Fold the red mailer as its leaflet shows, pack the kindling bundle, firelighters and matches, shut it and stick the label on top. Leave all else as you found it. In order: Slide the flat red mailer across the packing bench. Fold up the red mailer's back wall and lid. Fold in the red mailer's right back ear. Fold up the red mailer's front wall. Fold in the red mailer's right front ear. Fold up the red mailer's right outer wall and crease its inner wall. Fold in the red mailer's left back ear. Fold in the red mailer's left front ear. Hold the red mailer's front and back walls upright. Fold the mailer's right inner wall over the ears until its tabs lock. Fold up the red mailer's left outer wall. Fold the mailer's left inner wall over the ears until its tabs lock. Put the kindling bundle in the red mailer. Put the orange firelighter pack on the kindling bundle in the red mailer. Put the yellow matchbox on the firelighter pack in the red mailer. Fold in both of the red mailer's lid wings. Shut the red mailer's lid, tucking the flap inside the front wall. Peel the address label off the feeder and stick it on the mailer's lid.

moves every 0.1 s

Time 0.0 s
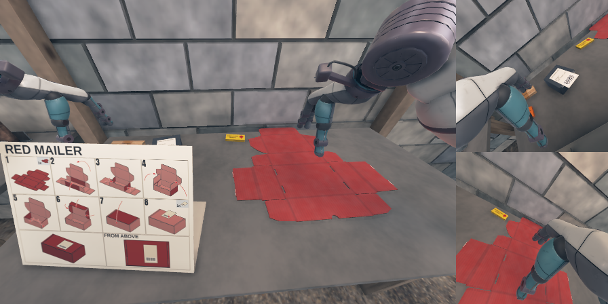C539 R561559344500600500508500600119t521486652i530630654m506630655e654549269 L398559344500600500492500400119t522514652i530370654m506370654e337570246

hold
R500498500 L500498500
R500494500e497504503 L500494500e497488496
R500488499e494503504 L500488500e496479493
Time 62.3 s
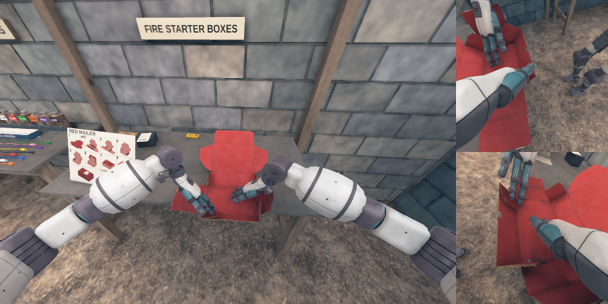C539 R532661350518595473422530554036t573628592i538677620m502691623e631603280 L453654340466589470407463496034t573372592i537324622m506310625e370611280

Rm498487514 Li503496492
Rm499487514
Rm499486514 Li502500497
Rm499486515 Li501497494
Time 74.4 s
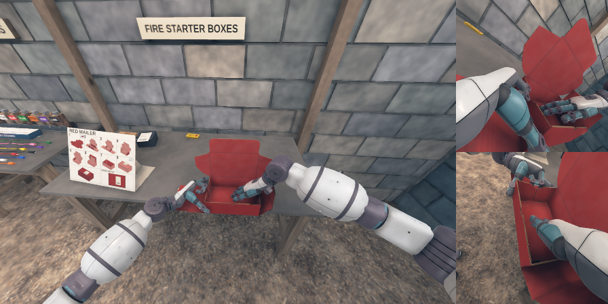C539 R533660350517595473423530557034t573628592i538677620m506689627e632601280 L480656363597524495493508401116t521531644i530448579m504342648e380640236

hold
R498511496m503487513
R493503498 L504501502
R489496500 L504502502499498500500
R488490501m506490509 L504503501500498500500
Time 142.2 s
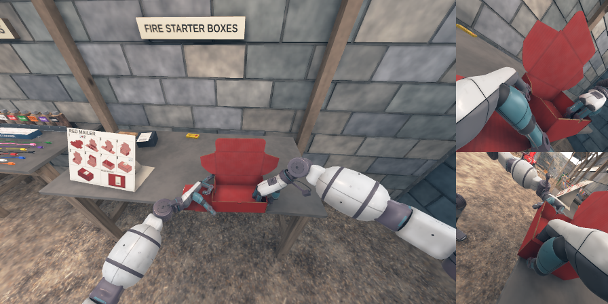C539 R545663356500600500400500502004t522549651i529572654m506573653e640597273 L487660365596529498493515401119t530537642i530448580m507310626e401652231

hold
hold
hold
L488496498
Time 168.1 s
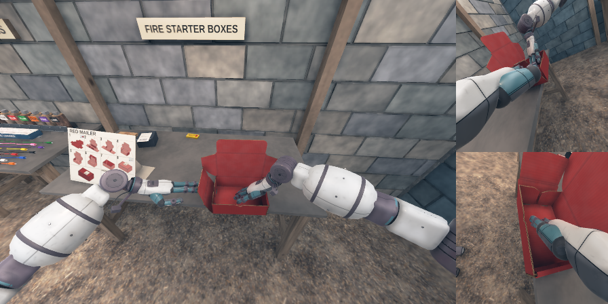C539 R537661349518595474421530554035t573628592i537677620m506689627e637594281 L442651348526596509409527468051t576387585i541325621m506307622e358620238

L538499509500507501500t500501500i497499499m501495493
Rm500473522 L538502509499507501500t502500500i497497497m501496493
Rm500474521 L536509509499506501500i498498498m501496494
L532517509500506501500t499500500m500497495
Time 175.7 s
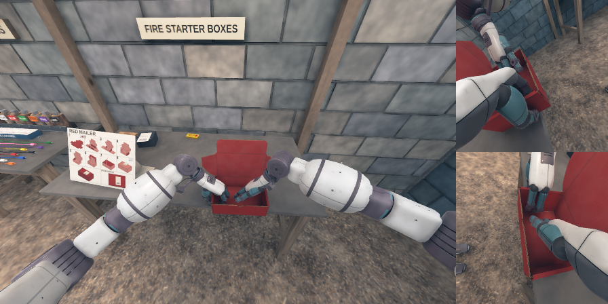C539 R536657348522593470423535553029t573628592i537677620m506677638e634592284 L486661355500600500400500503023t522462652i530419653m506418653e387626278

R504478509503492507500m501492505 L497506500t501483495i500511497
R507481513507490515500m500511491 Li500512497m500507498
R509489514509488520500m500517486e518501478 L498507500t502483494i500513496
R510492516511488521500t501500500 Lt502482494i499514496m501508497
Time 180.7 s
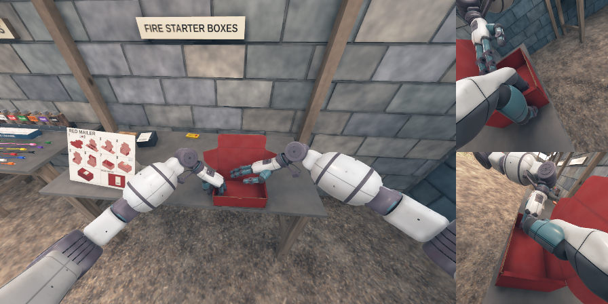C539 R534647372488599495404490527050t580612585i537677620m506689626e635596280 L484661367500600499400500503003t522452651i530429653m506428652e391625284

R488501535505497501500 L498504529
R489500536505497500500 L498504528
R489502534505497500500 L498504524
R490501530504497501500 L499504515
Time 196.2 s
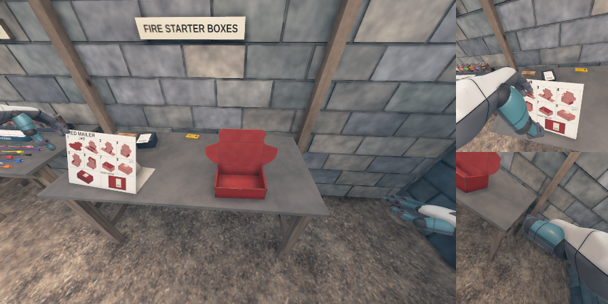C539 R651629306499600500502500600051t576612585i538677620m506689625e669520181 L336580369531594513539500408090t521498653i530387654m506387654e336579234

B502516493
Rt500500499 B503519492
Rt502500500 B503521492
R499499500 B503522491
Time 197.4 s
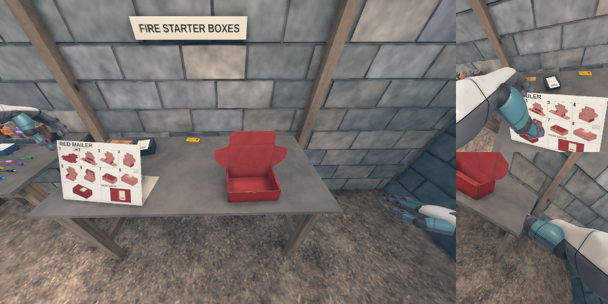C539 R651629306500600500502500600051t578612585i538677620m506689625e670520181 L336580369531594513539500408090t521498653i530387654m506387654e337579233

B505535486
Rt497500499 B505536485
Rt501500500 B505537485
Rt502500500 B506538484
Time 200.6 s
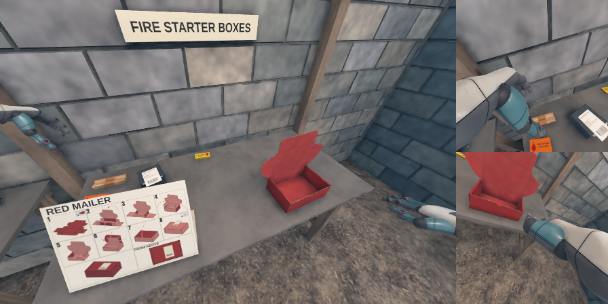C539 R651629306500600500502500600050t578612585i538677620m506689625e670520181 L336581369532594513539500408090t521498653i530387654m506387654e336578233

Rt498500500 B503520491
B502518492
B502517493
Rt500499500 B502515494
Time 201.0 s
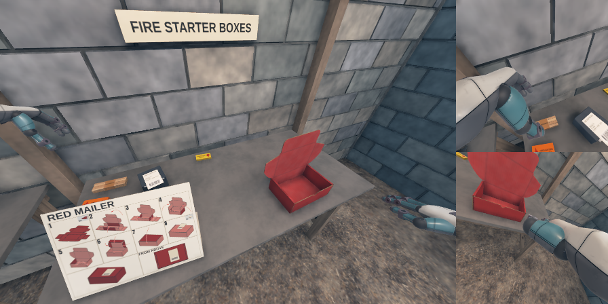C539 R651629306500600500502500600050t575613585i538677620m506689625e669520181 L336580369531594513539500408090t521498653i530387654m506387654e336579234

Rt502500500 B502513495
B501511496
Rt498500499 B501509497
B501506497
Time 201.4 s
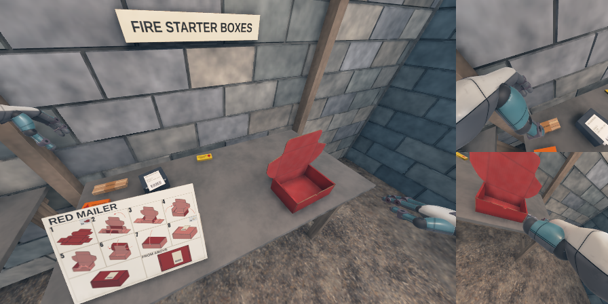C539 R651629306500600500502500600051t575612584i538677620m506689625e669520181 L336580369532594513539500408090t521498653i530387654m506387654e336579234

Rt498500500 B501504498
Rt501500500
Rt502500501
Rt504500501
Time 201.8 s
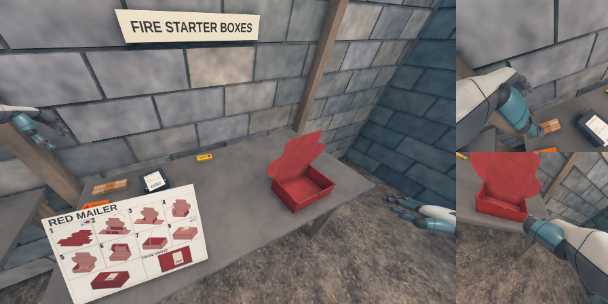C539 R651629306500600500502500600051t575612584i538677620m506689625e668520180 L336580369532594513539500408090t521498653i530387654m506387654e335579234

Rt503500501
Rt498500500
hold
Rt497500499
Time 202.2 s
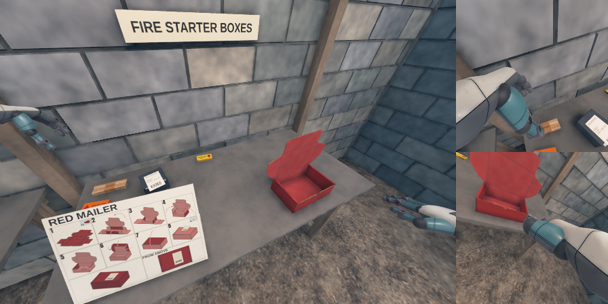C539 R651629306500600500502500600050t575612585i538677620m506689625e668520181 L336580369532594513539500408090t521498653i530387654m506387654e335579234

Rt501500500
Rt502500500
Rt504500501
hold
Rt498500499 L500502500
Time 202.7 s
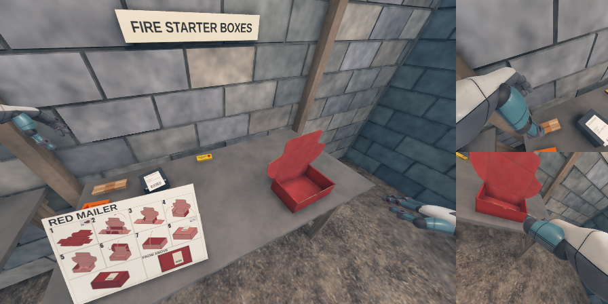C539 R651629306500600500502500600050t578612585i538677620m506689625e668520181 L336580369532594513539500408090t521498653i530387654m506387654e335579234

L498515501
L496532502
Rt500499500 L493547503500501500500
Rt502500501 L492553504
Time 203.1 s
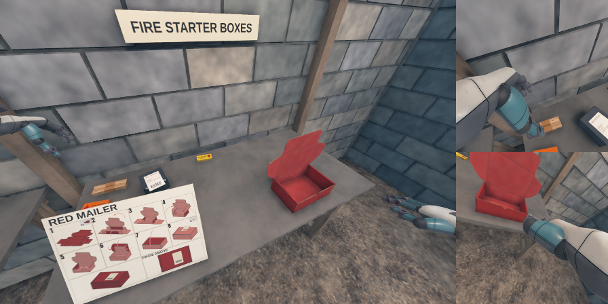C539 R651629306499600500502500600050t575612584i538677620m506689625e668520181 L335592370532594513538500408090t521498653i530387654m506387654e337585233

L492556504
Rt498500500 L493556503
L493556503500501500500
Rt498500499 L493555503
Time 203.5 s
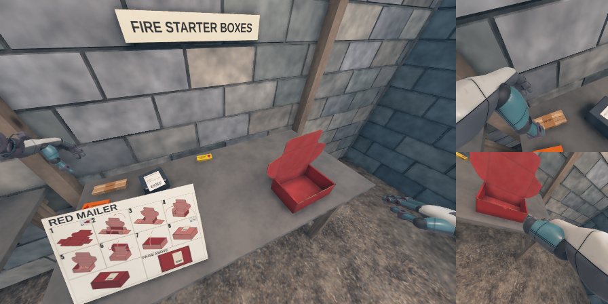C539 R651629306500600500502500600051t574612584i538677620m506689625e668520181 L332616371532594512537500407090t521498653i530387654m506387654e341595231

Rt501500500 L493552503
Rt503500500 L494549503
Rt504500501 L496544502
L498541501
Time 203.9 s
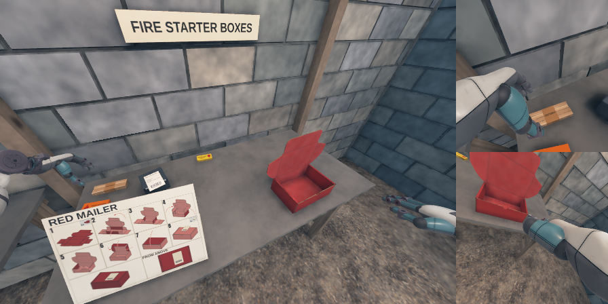C539 R651629306500600500502500600051t577612584i538677620m506689625e668520180 L329637373532594512537499407090t521498653i530387654m506387654e346604231

Rt498500500 L499535500
L500531500
L500519500
Rt500499500
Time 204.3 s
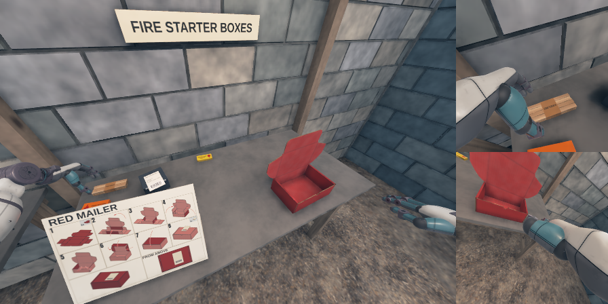C539 R651629306500600500502500600050t575612584i538677620m506689625e668520180 L329650373532594512537500407090t521498653i530387654m506387654e349609231

Rt502500500 L500500500
hold
Rt499500500
L500500500
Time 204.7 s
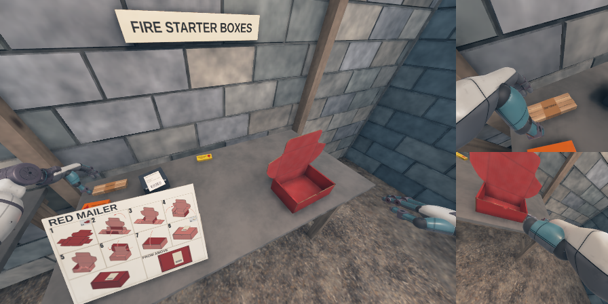C539 R651629306500600500502500600051t576612585i538677620m506689625e668520181 L329650373532594513537500407090t521498653i530387654m506387654e349609231

hold
Rt501500500
Rt502500500 L500499500
Rt503500501
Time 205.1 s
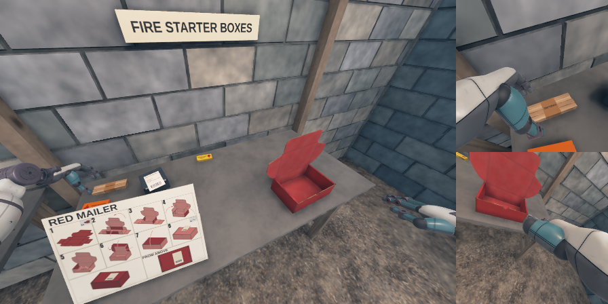C539 R651629306500600500502500600051t576612585i538677620m506689625e668520181 L329650373532594513537500407090t521498653i530387654m506387654e349609231

L500499500
Rt498500500
Rt497500499
hold
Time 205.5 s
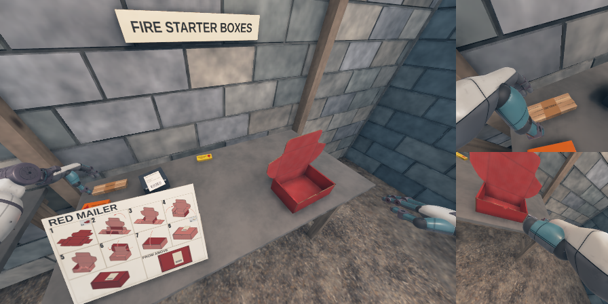C539 R651629306500600500502500600051t575612585i538677620m506689625e668520181 L329650373532594513537500407090t521498653i530387654m506387654e349609231

Rt500500499 L505501503t500498500i500504500m500503500
Rt502500500 L516504510t500495500i500506500m500505500
L525508515t500491500i500506500m500505500
Rt499500500 L527510517t500496500i500506500m500505500
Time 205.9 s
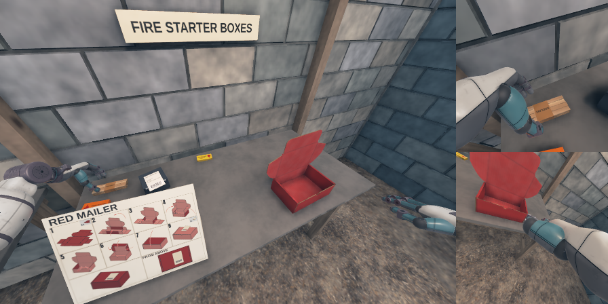C539 R651629306500600500502500600051t576612584i538677620m506689625e668520181 L336652377532594512537500407079t521492653i530393654m506392654e350610234

L522513514t500497500m500505500
L513518508t500497500
Rt501500500 L505522503t500496500i500503500m500501500
Rt502500501 L501522500t500501500i500501500m500501500
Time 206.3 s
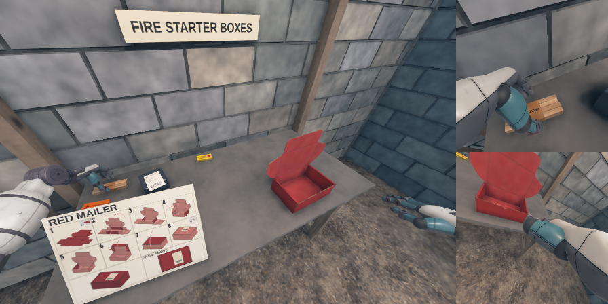C539 R651629306500600500502500600051t575612584i538677620m506689625e668520181 L341660381532594512537500407071t521488653i530397654m506395654e354614237

Rt503500501 L500517500t500499500
L500509500
Rt498500499 L500502500
hold
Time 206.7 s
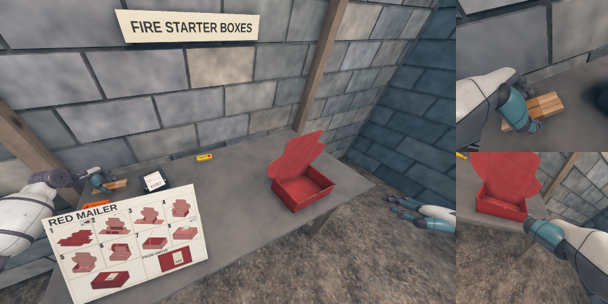C539 R651629306500600500502500600051t576612585i538677620m506689625e668520181 L341663381532594513537500407071t521488653i530397654m506396654e355616237

hold
Rt501500500 L500500500500501500500t500498500i500504500m500503500
Rt502500501 Lt500496500i500505500m500505500
Rt503500501 L500500500500500500500i500505500
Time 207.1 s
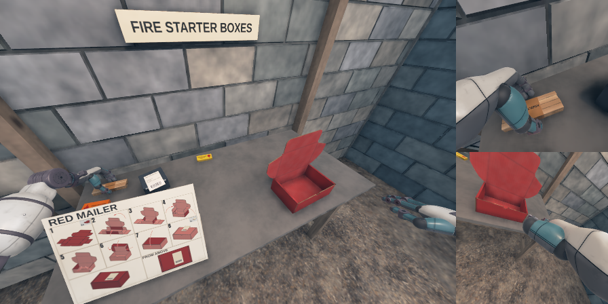C539 R651629306500600500502500600050t576612584i538677620m506689625e668520181 L341663381532594513536500407065t521486653i530401654m506399654e355616237

Lt500496500i500505500m500505500
Rt498500500 Lt500496500i500505500m500505500
Rt497500499 Lt500496500i500505500m500505500
Lt500496500i500505500m500505500
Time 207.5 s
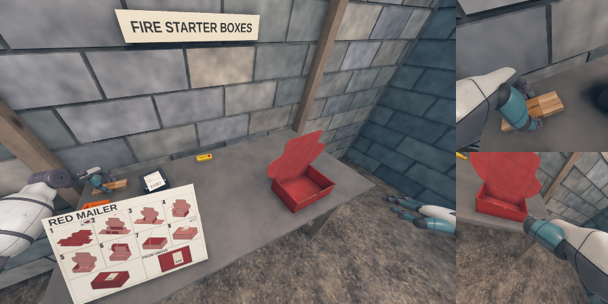C539 R651629306500600500502500600050t575612584i538677620m506689625e668520181 L341663380532594513536500407055t521482654i530406654m506405654e355616237

Rt501500500 Lt500496500i500504500m500505500
Lt500496500i500504500m500505500
Rt504500501 Lt500495500i500504500m500504500
Lt500501500i500499500m500501500
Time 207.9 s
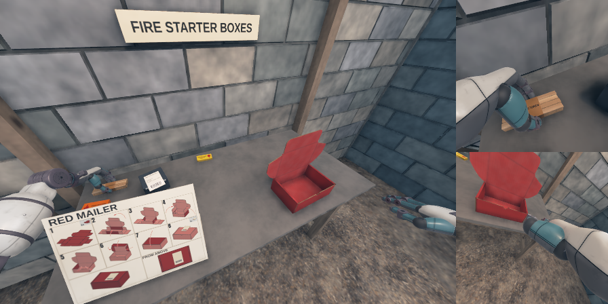C539 R651629306500600500502500600050t577612585i538677620m506689625e668520181 L341663380532594513536500407049t521479654i530410655m506409654e355616237

Rt498500500 Lt500495499i500501500
Lt501490498i500504499m500502499
Lt501487498i500507499m500503499
Rt500499500 Li500508499
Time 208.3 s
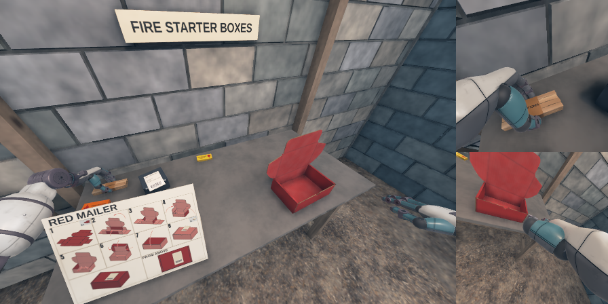C539 R651629306500600500502500600050t575613585i538677620m506689625e668520181 L341663380532594513536500407047t522477653i530409654m506409654e355616237

Rt502500500 Lt500488499i500509499m500505499
hold
Rt499500499 L500499500
hold
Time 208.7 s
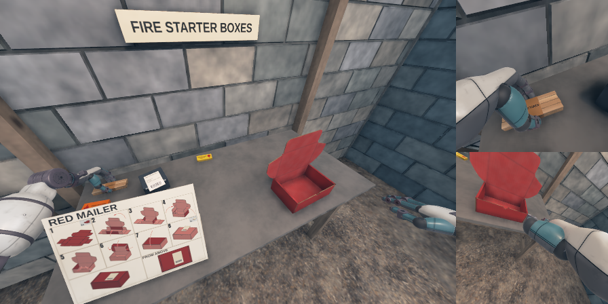C539 R651629306500600500502500600050t576612584i538677620m506689625e668520181 L341663380532594513536500407047t521478653i530410655m506410654e355616237

Rt498500500
Rt500500501
Rt502500501 L500499500
Rt503500501
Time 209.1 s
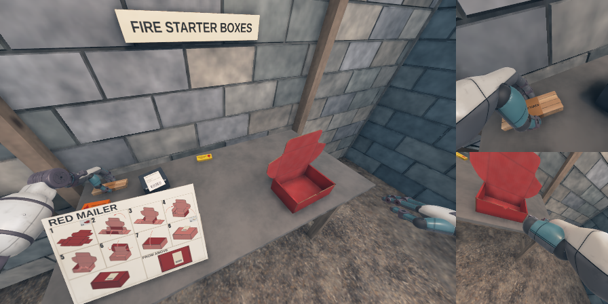C539 R651629306500600500502500600050t576612585i538677620m506689625e668520181 L341663380532594513536500407047t521478653i530410655m506410654e355616237

hold
Rt498500499 L499499500
hold
Rt498500499 L500499500
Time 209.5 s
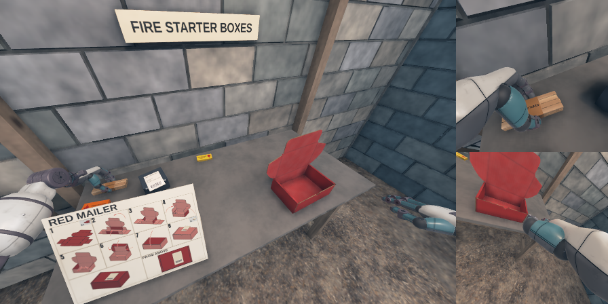C539 R651629306500600500502500600050t575612584i538677620m506689625e668520181 L341662380532594513536500407047t521478653i530410655m506410654e355616237

hold
Rt502500501 L500496500
L500488500
Rt499500500 L500479500
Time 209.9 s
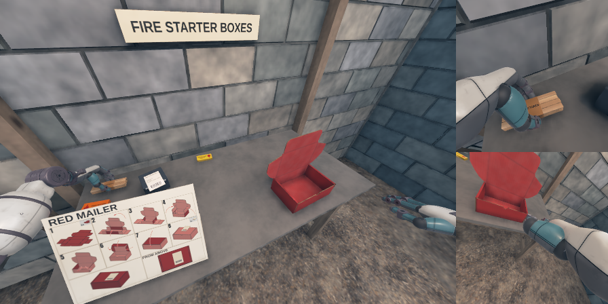C539 R651629306500600500502500600050t576612585i538677620m506689625e668520180 L341659380532594513536500407047t521478653i530410655m506410654e354615237

L500472500
L500466500t502488498
Rt501500500 L500459500
Rt502500500 L501458500
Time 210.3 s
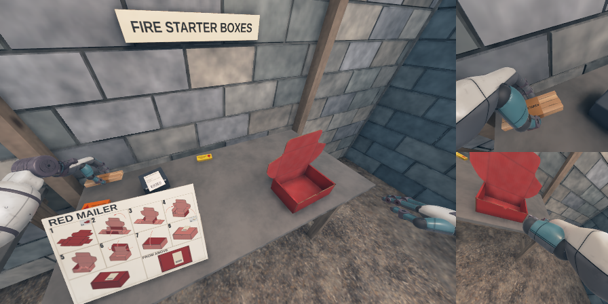C539 R651629306500600500502500600050t575612584i538677620m506689625e668520181 L341646380532594513537500407047t521478653i530410655m506410654e350610237

Rt504500501 L500464500
L500476500
Rt498500500 L500489500
hold
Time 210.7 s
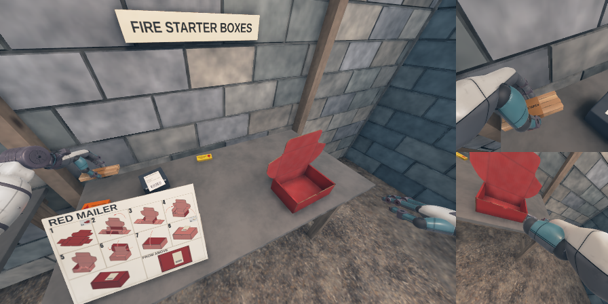C539 R651629306500600500502500600050t577613585i538677620m506689625e668520181 L341635380532594513536500407047t522478653i530410655m506410654e348605237

Rt497500499
Rt500499500
R500497500t502500500e500494501 L500497501
R500489501501500500500e499481505 L500488501501500500500e499490500
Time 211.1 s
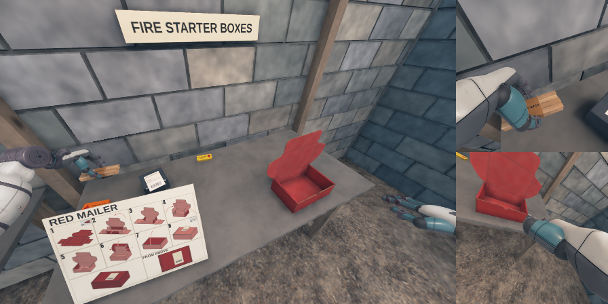C539 R651629306500600500502500600051t576612585i538677620m506689625e668520181 L341635381532594513536500407047t522478653i530410655m506410654e348606238

R501479502t499500499e499470506 L500477502e500482500
R500473501501500500500e499465504 L500470501501500500500e502478501
R500471501501500500500t498500500e500467502 L500468501501500500500e503477502
R500475500t501500500e501474500 L500473500e503478501
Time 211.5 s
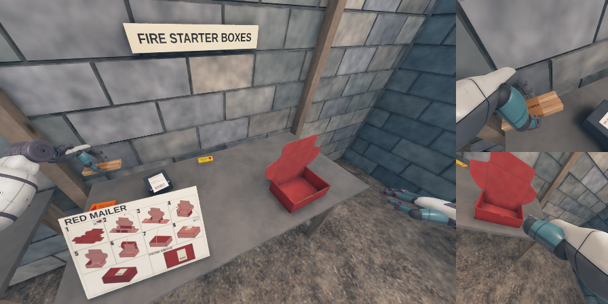C539 R651627313500600502502498600051t575612584i538677620m506689625e668517189 L342632388532594515536502407047t522478653i530410655m506410654e349607244

R500479500t502500501e502480499 L500478500e504480501
R501481500500500500500t503500501e503484498 L500482500e505481500
R500483499e503487498 L500485499e506482500
R499491498499500500500t498500500e504494498 L500493497499500500500e508485500
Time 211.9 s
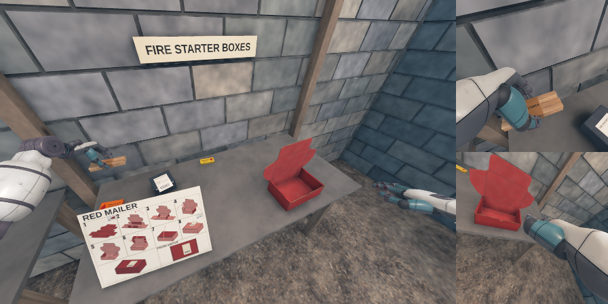C539 R652630322500600502502498600051t578612585i538677620m506689625e670520197 L342635397532594515536502407047t522478653i530410655m506410654e351610254

R500501497498500500500t497500499e504499502 L500505496498500500500e507492500
R500505498498500500500e502500504 L500508498498500501500
R500505499t501500500
hold
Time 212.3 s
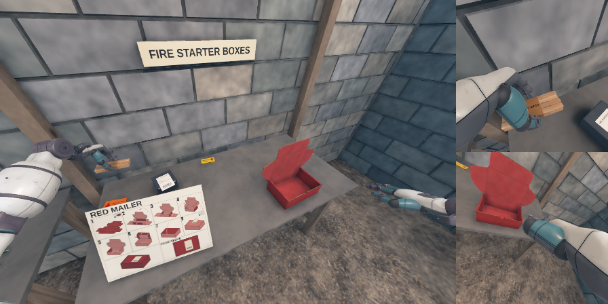C539 R652634325500600500502500600050t575612584i538677620m506689625e671523202 L343641400531594512536500407047t522478653i530410655m506410654e354611257

Rt503500501
L501496499
Rt498500500 L515491500
L532482501500500499500
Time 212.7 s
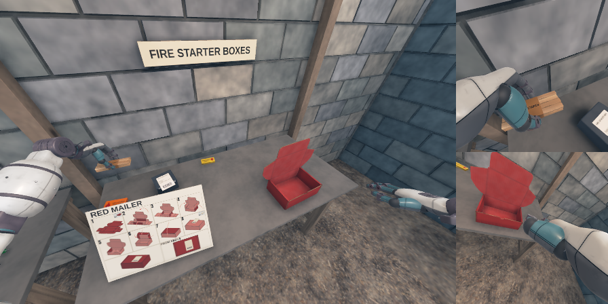C539 R652634325500600500502500600050t576613585i538677620m506689625e671522202 L347638400532594513536500407047t522478653i530410655m506410654e354611257

L546475501
Rt501500500 L554471501501500499500
Rt502500500 L557470501
Rt504500500 L557469501
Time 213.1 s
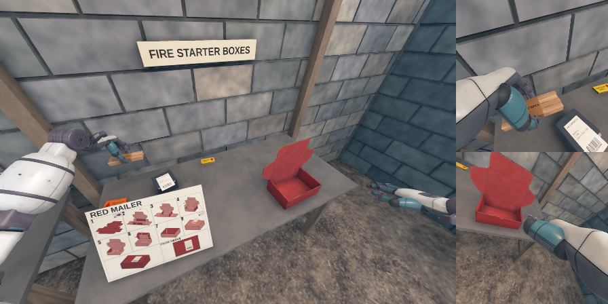C539 R652634325500600500502500600050t576613585i538677620m506689625e671522202 L366628400532594513537501407047t522478653i530410655m506410654e355612259

L556469501500500499500
Rt498500499 L556470501
L557472500500500498500
L559473499
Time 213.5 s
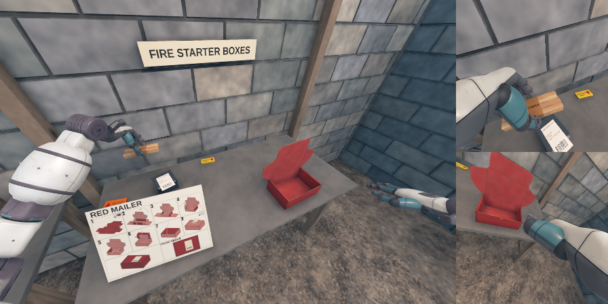C539 R652634325500600500502500600050t575613584i538677620m506689625e671522202 L394614401533593514537500407047t522478653i530410655m506410654e359613266

Rt500499500 L560478497t500488498
Rt502500501 L561482495501500499500
L561488493
Rt498500500 L562493491
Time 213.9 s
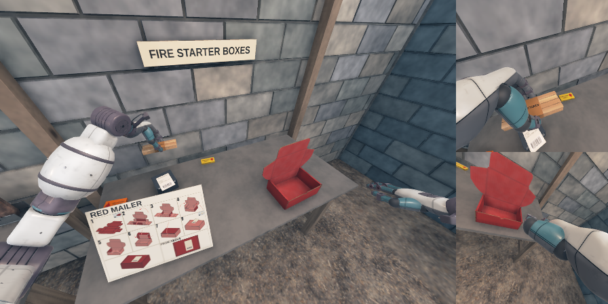C539 R652634325500600500502500600050t577612585i538677620m506689625e671522202 L420608399534593515538501407047t521478653i530410655m506410654e366616275

L562498489500501499500
Rt498499500 L562504486
Rt501500500 L561509484500500499500
Rt503500500 L560514483
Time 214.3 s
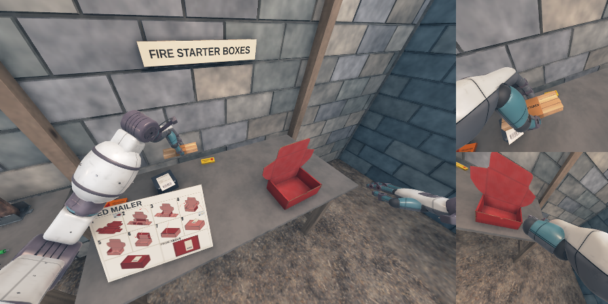C539 R652634325500600500502500600051t575612584i538677620m506689625e671522202 L446610393535593515538501407047t521478653i530410655m506410654e377623282

Rt504501501 L559517482500500499500
L558518481
Rt498500500 L558519481e530518506
L558519481499500499500e532518506
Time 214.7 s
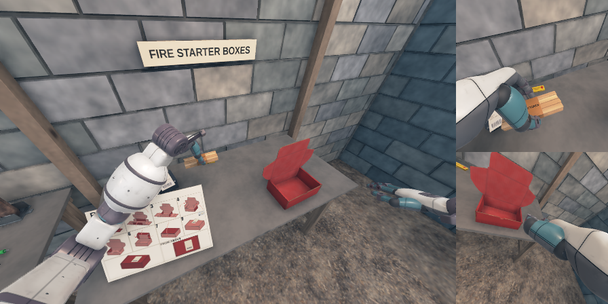C539 R652634325500600500502500600050t578613585i538677620m506689625e671522202 L468617386535592516538501408047t521478653i530410655m506410654e390631285

L558519481e535518505
Rt500499500 L558518481500500499500e537518504
Rt502500500 L558518481e538517503
L558520481e539516502
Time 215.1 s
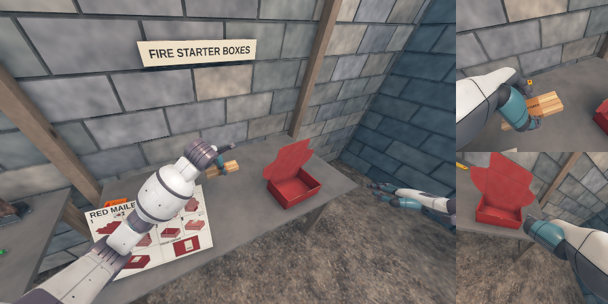C539 R652634325500600500502500600051t576612585i538677620m506689625e671522201 L493625378536592515538500408047t521478653i530410655m506410654e406639287

Rt499500499 L558518482e540514502
L559519484e542513501
Rt498500500 L559519486e543511502
Rt500500501 L560518489e545509503
